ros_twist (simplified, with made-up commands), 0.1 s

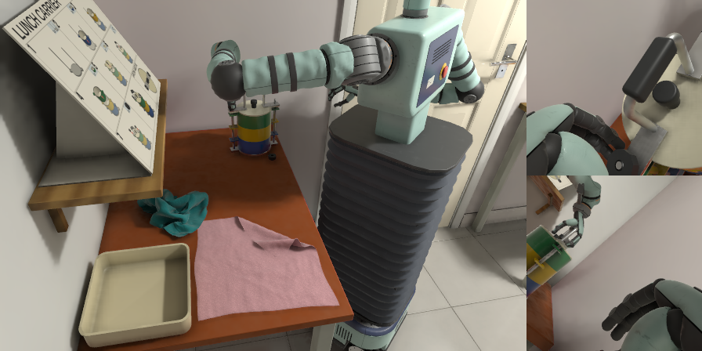R 302 -173 120, 59 41 -70, 58 39 72, 22, tips 13 22 105, 18 56 106, 4 56 105. L 489 208 186, -16 16 -97, -69 69 23, 31, tips 15 -18 105, 18 -61 105, 3 -62 105. Base. Camera -336 1055 753, 51 -63 -59, -77 -63 1

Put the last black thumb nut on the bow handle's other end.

right_twist: {linear: {x: 0.000, y: 0.000, z: 0.000}, angular: {x: 0.00, y: 0.00, z: 0.00}}
right_gripper: {position: 0.021}
right_thumb: {thumb_x: 0.000, thumb_y: 0.000, thumb_z: 0.000}
right_index: {index_x: 0.000, index_y: 0.000, index_z: 0.000}
right_middle: {middle_x: 0.000, middle_y: 0.000, middle_z: 0.000}
left_twist: {linear: {x: 0.000, y: 0.000, z: 0.000}, angular: {x: 0.00, y: 0.00, z: 0.00}}
left_gripper: {position: 0.033}
left_thumb: {thumb_x: -0.011, thumb_y: -0.002, thumb_z: 0.000}
left_index: {index_x: -0.010, index_y: 0.001, index_z: 0.000}
left_middle: {middle_x: 0.000, middle_y: -0.012, middle_z: 0.000}
cmd_vel: {linear: {x: 0.000, y: 0.000}, angular: {z: 0.00}}
